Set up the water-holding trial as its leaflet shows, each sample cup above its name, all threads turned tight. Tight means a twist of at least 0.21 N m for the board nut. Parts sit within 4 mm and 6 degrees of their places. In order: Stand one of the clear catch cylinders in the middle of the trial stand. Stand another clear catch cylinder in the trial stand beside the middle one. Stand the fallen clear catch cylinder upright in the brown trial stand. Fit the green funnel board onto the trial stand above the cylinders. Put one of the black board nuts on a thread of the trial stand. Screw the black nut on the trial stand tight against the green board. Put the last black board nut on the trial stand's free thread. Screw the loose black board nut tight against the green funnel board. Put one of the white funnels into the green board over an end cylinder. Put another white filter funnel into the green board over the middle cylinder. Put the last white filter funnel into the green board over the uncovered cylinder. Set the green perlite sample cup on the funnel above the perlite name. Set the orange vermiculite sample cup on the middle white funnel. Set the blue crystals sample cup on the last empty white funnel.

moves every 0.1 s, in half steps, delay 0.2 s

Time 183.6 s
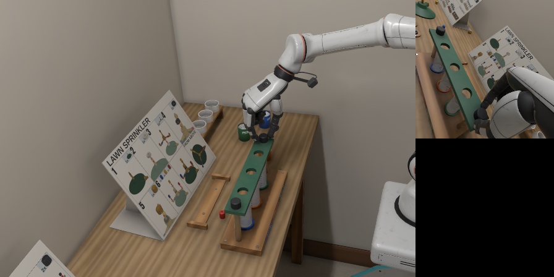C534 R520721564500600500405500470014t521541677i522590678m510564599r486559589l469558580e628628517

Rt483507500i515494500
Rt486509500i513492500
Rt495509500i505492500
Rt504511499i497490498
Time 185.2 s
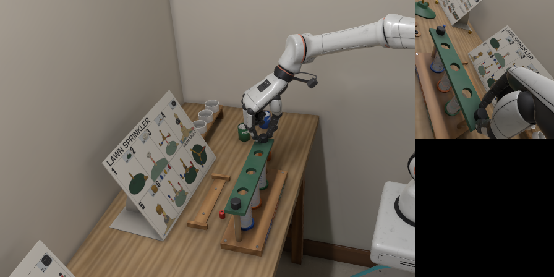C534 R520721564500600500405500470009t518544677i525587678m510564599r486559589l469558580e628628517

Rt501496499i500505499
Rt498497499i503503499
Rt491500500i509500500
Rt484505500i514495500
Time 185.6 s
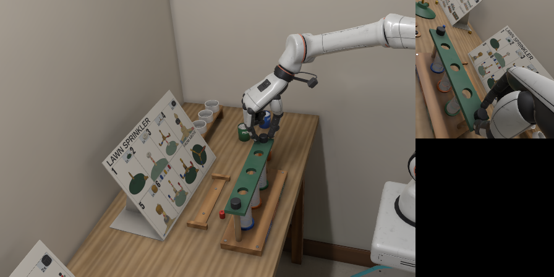C534 R520721564500600500405500470016t521540676i523591678m510564599r486559589l469558580e628628517

Rt484509500i514492500
Rt491509500i508492500
Rt501510500i500491499
Rt509512499i495488497
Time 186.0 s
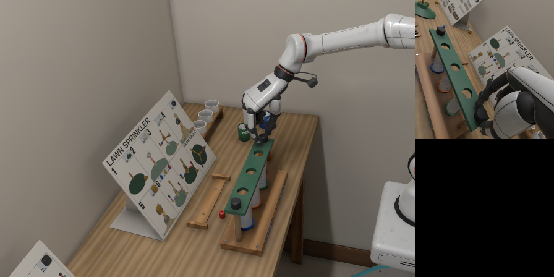C534 R520721564500600500405500470004t502548677i540584678m510564599r486559589l469558580e628628517

Rt511513498i494488496
Rt512508499i495491497
Rt512507499i495492497
Rt513507499i494492497
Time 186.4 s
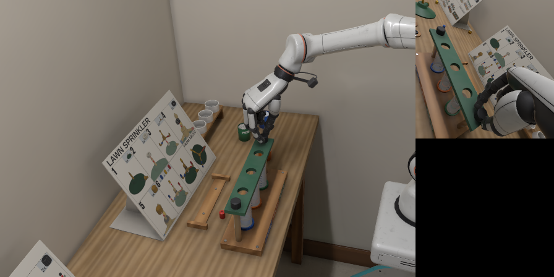C534 R521721564500600500405500470000t505552676i538580678m510564599r486559589l469558580e628628517

Rt513508497i493491496
Rt514510497i493491496
Rt514511496i494490495
Rt513512496i494489496
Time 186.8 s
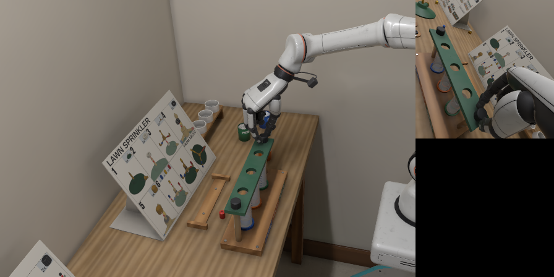C534 R520721564500600500405500470005t510547677i532584678m510564599r486559589l469558580e628628517

Rt512514496i495488496
Rt510514496
Rt504499500i498502500
Rt502496500i500504500
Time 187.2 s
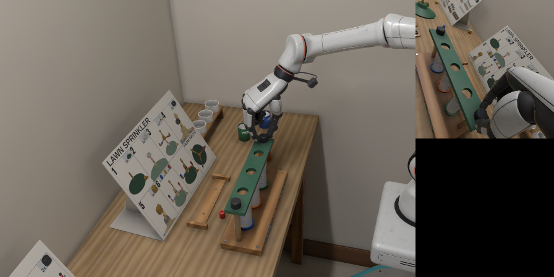C534 R520721564500600500405500470010t519544677i523587678m510564599r486559589l469558580e628628517

Rt500496500i501504500
Rt493498500i506502500
Rt487503500i513498500
Rt483508500i515493500
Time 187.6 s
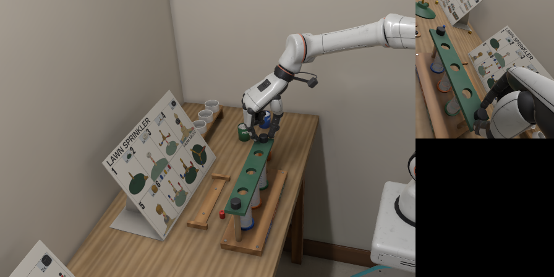C534 R520721564500600500405500470016t519540677i525591678m510564599r486559589l469558580e628628517

Rt488510499i511491499
Rt497510499i503491499
Rt506511499i497489498
Rt510512499i494487497
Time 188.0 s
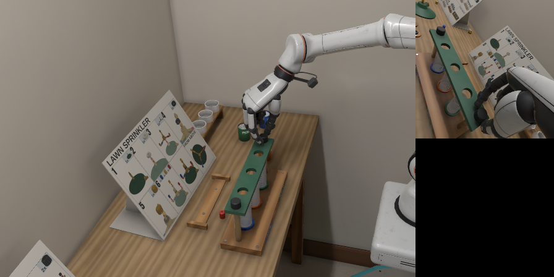C534 R520721564500600500405500470003t503549676i540583678m510564599r486559589l469558580e628628517

Rt512508499i495491497
Ri495492497
Rt512508498i494492496
Rt513509498i493492496
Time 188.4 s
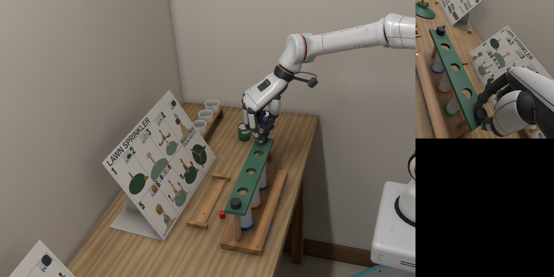C534 R520721564500600500405500470000t506551677i538580678m510564599r486559589l469558580e628628517

Rt514509497i493491495
Rt514511497i493490496
Rt513512496i493489496
Rt512513496i495488496
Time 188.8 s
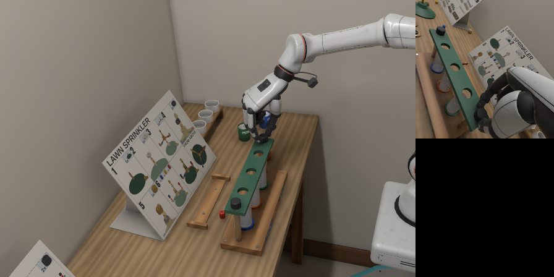C534 R520721564500600500405500470006t512546677i531585678m510564599r486559589l469558580e628628517

Ri497487496
Rt503500500i497501500
Rt501497500i498504500
Rt501496499i500505499
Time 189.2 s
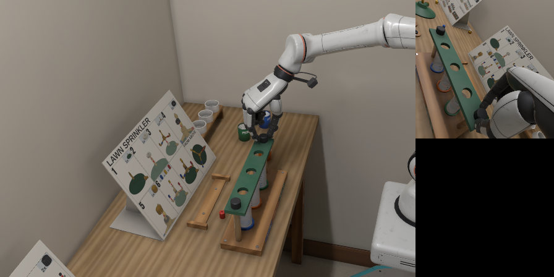C534 R520721564500600500405500470010t520544677i523587678m510564599r486559589l469558580e628628517

Rt497497499i504503499
Rt489501500i510499500
Rt484506500i515494500
Rt485509500i514492500
